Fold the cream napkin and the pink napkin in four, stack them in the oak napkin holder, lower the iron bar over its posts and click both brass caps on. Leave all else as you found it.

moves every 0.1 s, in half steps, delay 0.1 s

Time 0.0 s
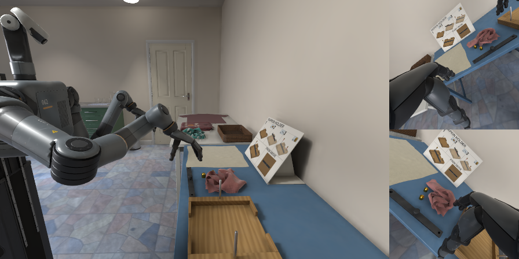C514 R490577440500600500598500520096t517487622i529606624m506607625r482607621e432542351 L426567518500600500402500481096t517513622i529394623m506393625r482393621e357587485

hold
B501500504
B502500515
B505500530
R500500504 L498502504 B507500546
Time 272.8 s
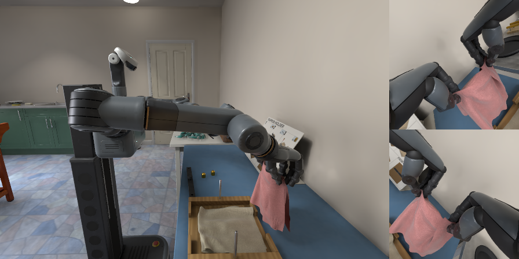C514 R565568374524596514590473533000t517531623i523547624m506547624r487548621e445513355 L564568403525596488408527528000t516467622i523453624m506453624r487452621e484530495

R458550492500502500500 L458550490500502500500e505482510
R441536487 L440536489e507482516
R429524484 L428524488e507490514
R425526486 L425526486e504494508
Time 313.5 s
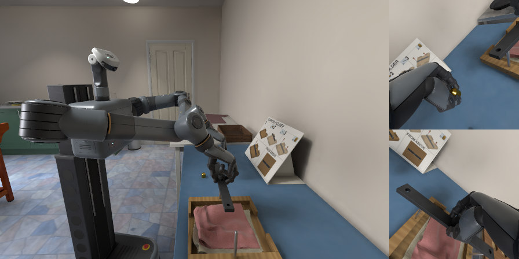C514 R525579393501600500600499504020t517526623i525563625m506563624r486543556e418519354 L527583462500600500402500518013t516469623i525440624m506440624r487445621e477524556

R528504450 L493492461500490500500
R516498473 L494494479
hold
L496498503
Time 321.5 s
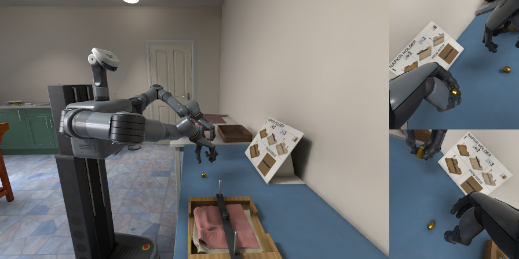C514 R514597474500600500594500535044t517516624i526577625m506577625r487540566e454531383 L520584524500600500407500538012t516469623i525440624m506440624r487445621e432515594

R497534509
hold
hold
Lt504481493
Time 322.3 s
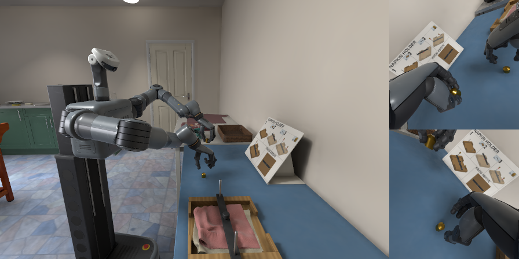C514 R513605477500600500593500536044t517516624i526577625m506577625r487540566e456536386 L520584524500600500408500538012t517469623i525439624m506440624r487445621e432515594

hold
hold
R497520509t500501500i500499500m500499500
R495538517
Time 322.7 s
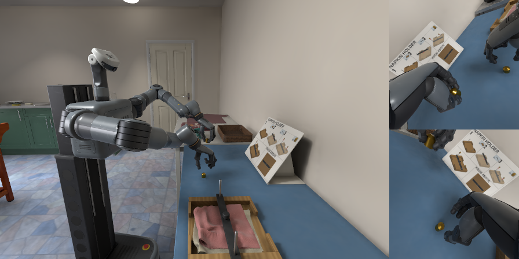C514 R514605477500600500593500536044t517517624i526577625m506577625r487540566e456536386 L520584524500600500408500538012t517469623i525439624m506440624r487445621e432515594

R495544515
R497540507
R500540498
R498536498
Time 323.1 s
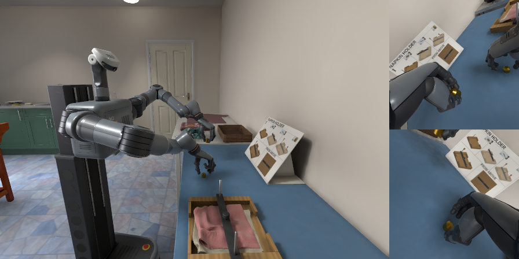C514 R513615479500600500593500536042t517517624i526576625m506576625r487540566e457542388 L520584524500600500408500538012t517469623i525439624m506440624r487445621e432515594

R500522500
Lt502481494
hold
hold
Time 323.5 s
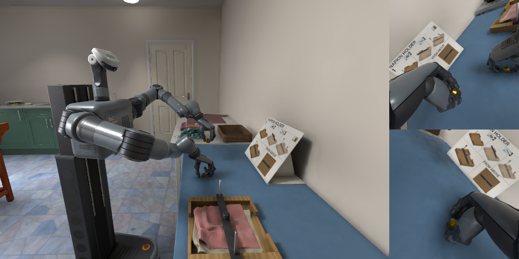C514 R513619479500600500593500536042t517517624i526576625m506576625r487540566e456545389 L520584524500600500408500538012t517469623i525440624m506440624r487445621e432515594

Rt500503500i500496500m500496500
Rt500508500i499491500m500491500
Rt500512500i499487500m500487500
Rt500511500i499487500m500487500
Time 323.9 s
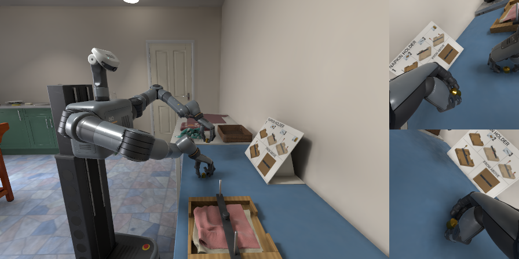C514 R513619479500600500593500536032t517522624i526570625m506570625r487540566e456545389 L520584524500600500408500538013t517469623i525440624m506440624r487445621e432515594

Rt500510500i499493500m500494500
Rt500503500i500495500m500495500
Rt500503499i500496499m500497499
Rt501511496i499491497m500492496r500500498
Rt502520493i499489496m500490495r500500497
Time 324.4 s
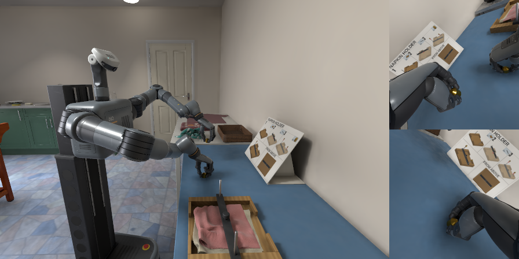C514 R513619479500600500593500536016t517529624i525561626m506561626r487540566e456545389 L520584524500600500408500538013t517469623i525440624m506440624r487445621e432515594

hold
Rt502521493i499490496m500491496r500500497
Ri499489496r500500497
hold
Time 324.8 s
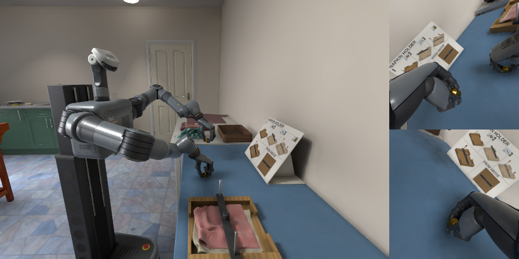C514 R513619479500600500593500536012t517531623i525560625m506560624r487540563e456545389 L520584524500600500408500538013t517469623i525440624m506440624r487445621e432515594

R500494500r500500497
R500468500e501474496
R500440500e503456495
R498428500t503520493r500501498
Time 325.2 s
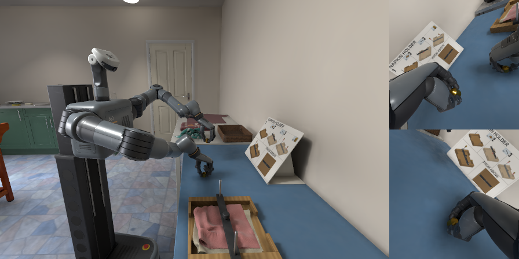C514 R513616479500600500593500536012t516531623i525560625m506560624r487540560e457543389 L520584524500600500408500538013t517469623i525440624m506440624r487445621e432515594

R498436500
R500460498
Rr500501498
R500498500
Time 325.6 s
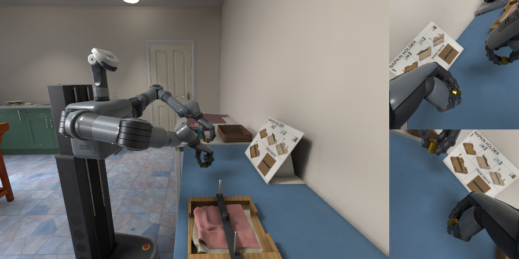C514 R513604479500600500593500536012t517531623i525560625m506560624r487541558e456536387 L520584524500600500408500538013t517469623i525440624m506440624r487445621e432515594

hold
R500496498500498500500 L498498498
R502474486 L499496492500502500500
R503448471 L501490482
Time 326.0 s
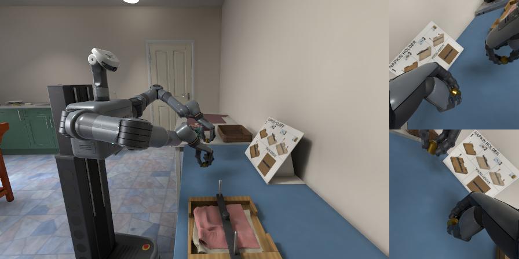C514 R513603479500600500593500536012t517531623i525560625m506560624r487542556e456536387 L520584524500600500408500538013t517469623i525440624m506440624r487445621e432515594

R504428455500498500500 L501486469
R508420440500496500500e468446455 L501484457500502500500
R509426423500496500500e456446445 L502482443500504500500
R511442411500494500500e450458444 L504482432
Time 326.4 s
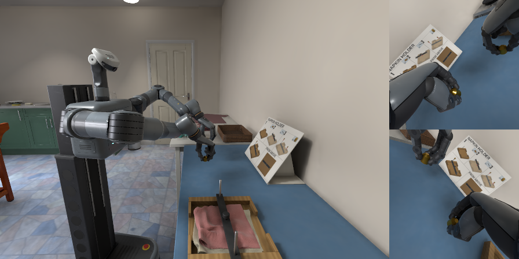C514 R514590470500600500593500538012t517531623i525560625m506560624r487542556e451527379 L520582518500600500408500540013t517469623i525440624m506440624r487445621e436516592

R511458403498494500500 L504484420500504500500
R513466398498494500500 L506484410500506498500
R514474396500492500500 L506486406e570504457
R514478396500492500500 L505486404500504500500
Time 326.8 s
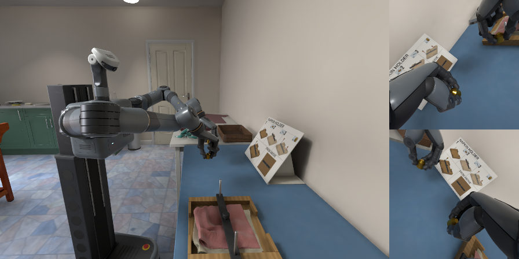C514 R516580450500600500591500542012t517531623i525560625m506560624r487542556e440520367 L521578501500600500410500543013t517469623i525440624m506440624r487445621e448518587

R512486394500494500500 L503490404500506500500
R512490392498494500500e450488470 L504494406
R514496392498492500500e455490475 L506496408500504500500
R514498394500492500500e460496479 L506498410500506500500
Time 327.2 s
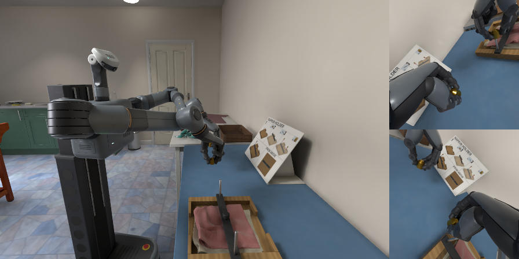C514 R519576427501600500589500546012t517531623i525560625m506560624r487542556e427518359 L522576481500600500411500545013t517469623i525440624m506440624r487445621e463519575

R514500394500494500500e464500482 L504500410500506498500
R514498392498494500500 L504500410498504498500
R512500392498492500500 L505498412498504498500
R512502392498492500500 L505500414500504500500
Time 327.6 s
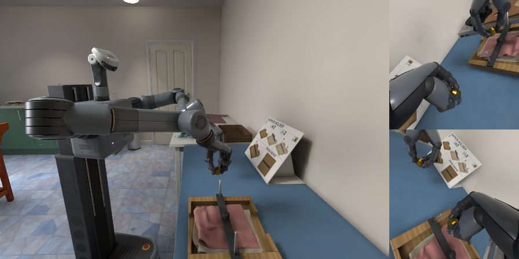C514 R521576407501600500586499550012t517531623i525560625m506560624r487542556e420518355 L523576463500600500413500548013t517469623i525440624m506440624r487445621e474521561

R514500394498492498500 L505500412500506500500e530502426
R514500394498492498500 L505500412e525498421
R512500392500492500500t504519493r500501500 L505500414500504498500
R512502394500492500500 L503502414500506498500
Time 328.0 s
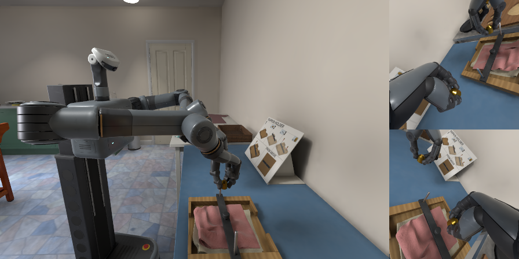C514 R524577381501600499583499556012t517531623i525560625m506560624r487542556e417520353 L524576442500600500414499552013t517469623i525440624m506440624r487445621e481521544

R512514396e519514505 L503512414
R513524402 L504522418498502500500
R510524421 L505526434
R507524446 L502524455
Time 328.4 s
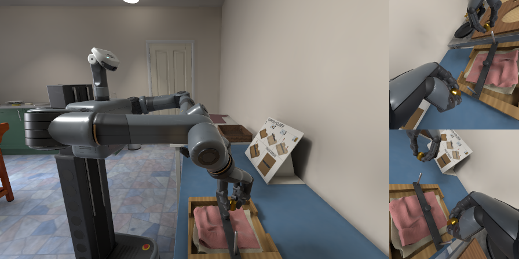C514 R526578361501600500581499559012t518531623i525560625m506559624r486543556e421524354 L525578426500600501416500554013t517469623i525440624m506440624r487445621e483524526

R503514473 L500514480
L499504496
R498496502
Lt501481494
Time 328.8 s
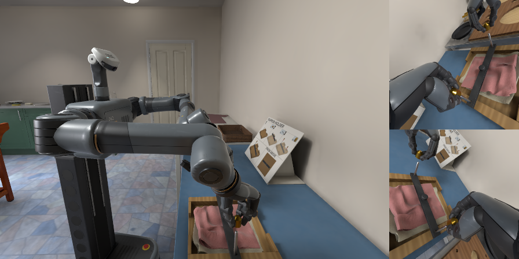C514 R528583351501600500581499559012t518531623i525560625m506559624r486543556e423526355 L525582417500600500416500554013t517469623i525440624m506440624r487445621e483527520

hold
hold
R500508498 L502506500499500496500
R500516498t502520493i499488495 L504516499501500492500
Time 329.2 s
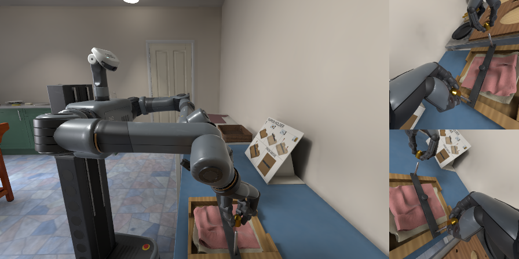C514 R527582351501600499581499559012t518531623i525560625m506559624r486543556e423526355 L525582417500600500416500554013t516469623i525440624m506440624r487445621e483527520

R500520500 L504522499
R500518500 L502520498499500496500t504481494e500506500
R500512500 L500514500e500500500
R500506500 L500504500
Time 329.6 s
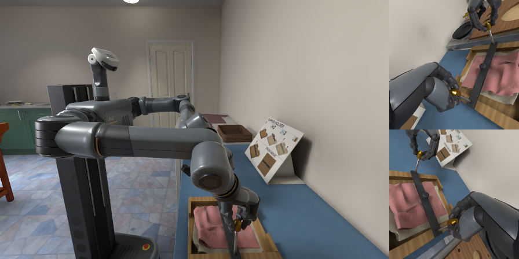C514 R528586351501600499581499559012t517531623i525560624m506560624r486543556e424528355 L526586417504600500416503554013t515469623i525440624m506440624r487445621e483529520

L500500500
R498502498 L498502498
hold
R496502501 L496502501
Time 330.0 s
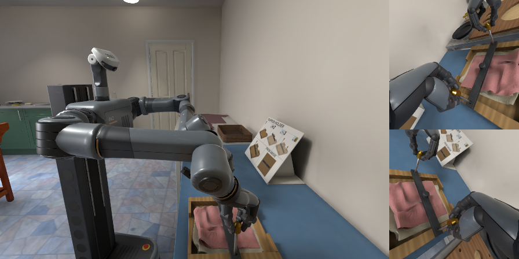C514 R528587351501600499581499559012t517531623i525560624m506560624r486543556e424528355 L526587417505600500416504554013t516469623i525440624m506440624r487445621e483529520

R499500504 L497502505
R501500504 L501502506
R500500502 L502502502
R500502498 L502504500
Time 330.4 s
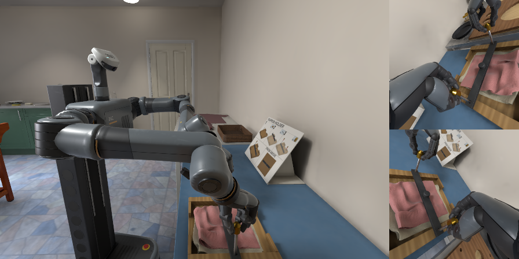C514 R527588351501600499581499559012t517531623i525560624m506560624r486543556e424528355 L526588417505600500416504554013t516469623i525440624m506440624r487445621e483529520

R500506498 L500506498
R500510500 L498508498
R500512500 L498510498
R500510500 L500510500
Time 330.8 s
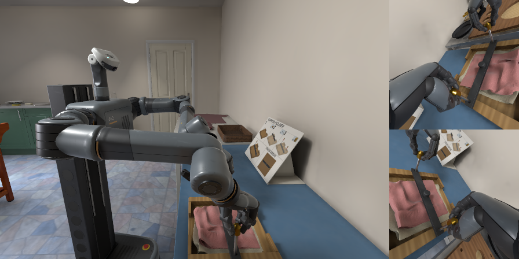C514 R527589351501600499581499559012t517531623i525560624m506560624r486543556e424529355 L526589417505600500416504554013t516469623i525440624m506440624r487445621e483530520

L500506500
hold
hold
hold
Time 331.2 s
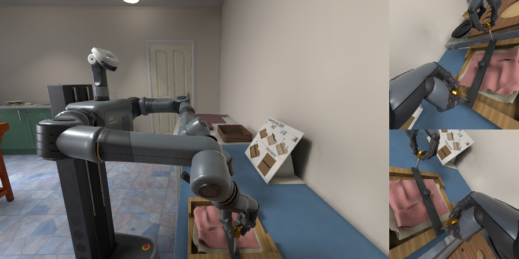C514 R527590351501600499581499559012t517531623i525560624m506560624r486543556e424530355 L526590417505600500416504554012t516469623i525440624m506440624r487445621e483530520

hold
Rt501510497i500494498m500495498 Lt502490497i500505498m500505498
Rt500499500i500499500m500499500 Lt500501500i500501500m500501500
R500498500i500501500m500501500 L500500500i500499500m500499500r500499500
R500496500t500499500i500502500m500502500 L500496500t500501500i500498500m500498500r500498500
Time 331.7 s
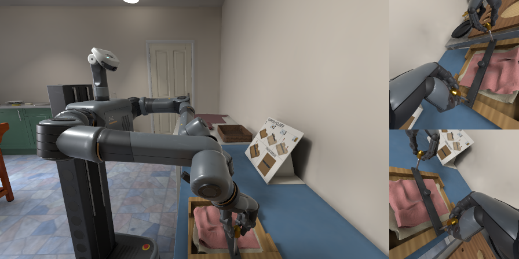C514 R527590351501600499581499559013t517530623i525560624m506560624r486543556e424530355 L526590417505600500416504554013t516469623i525440624m506439624r487445621e483530520

R500486500t500499500i500502500m500502500 L500486500500500502500t500501500i500498500m500498500r500497500
R500474500500500502500t500498500i500503500m500503500 L500472500501500504500t500502500i500497500m500497500r500496500
R500466500t500494500i501507500m500508500r500499504 L500466500499500506500t501506500i501494500m500492500r499492500
R500470500500500502500r500497506e505482505 L500468500499500506500m500494500r499489500
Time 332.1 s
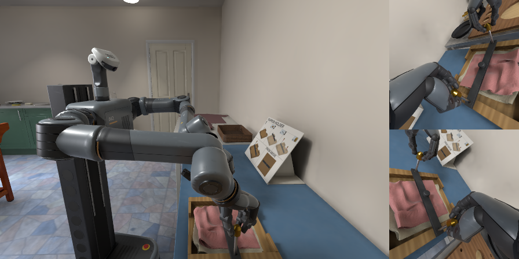C514 R528589351501600499581500559018t517528623i525563625m506562625r486543556e424529355 L526589417503600500416503554018t516472623i525437624m506437625r487443621e483529520

R500482500t500497500m500505500r500497507e503486504 L500482500t501503500
Rr500499506 L500494500r499494500
Rt500501501r500500504
Rr500500503 Li500499501
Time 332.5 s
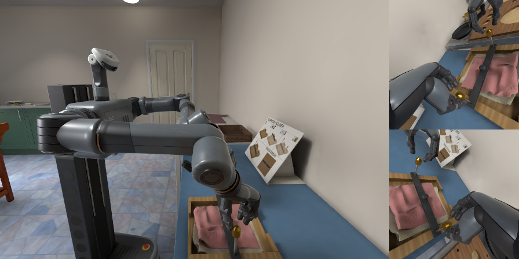C514 R528584351500600500581500559030t517523623i526569625m506570625r487540564e424526355 L526583417500600500416500554029t517477623i525431624m506431625r485431621e483527520

Rt500502500i500498500m500497500 Lt500497501i500501501m500503500r500504500
Rt500506500i500495500m500495500 Lt500496500i500504500m500505500r501506500
R500500500m500495500 Lt500495500i499506500m500505500
Ri500495500m500495500 Lt500495500i499506500m500505500r501506500
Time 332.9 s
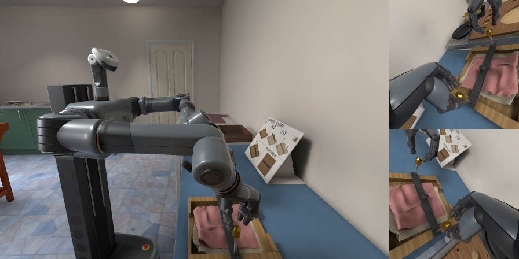C514 R528584351500600500581500559025t517525624i525568625m506567625r487540566e425526355 L526584417500600500416500554025t517474624i525432625m506433625r486434621e483527520

Rt500504500i500495500m500495500 Li499506500m500505500r501506500
Rt500504500i500495500m500495500 L500500500t500496500i499506500m500505500r501506500
Rt500505500i500495500m500495500 Lt500496500i499506500m500505500r501506499
Rt500505500i500495500m500495500 Lt500495500i499506500m500506500r501506499
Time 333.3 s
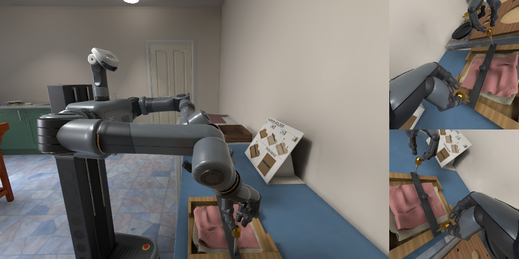C514 R528584351500600500581500559013t517531624i525561625m506561625r487540566e425526355 L526584417500600500416500554013t517470624i525440625m506439625r486441622e483527520

Rt500505500i500495500m500495500 Lt500496500i499507500m500506500r501506500
Rt500505500i499495500m500495500 Lt500495500m500506500
Rt500505500i499494500m500495500 Lt500495500i500504499
Rt500505500 Lt500495500m500503500
